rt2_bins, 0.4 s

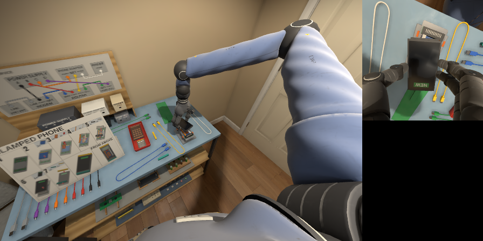R 683 -176 100, 1 0 -100, -53 85 0, 66, tips 0 -45 176, 15 44 178, -15 44 178. Base. Head -15 45. Camera 136 -26 695, 68 -17 -71, -25 -97 0

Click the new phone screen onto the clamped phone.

0 108 122 115 128 127 78 169 128 128 128 128 128 128 128 128 128 128 128 128 128 128
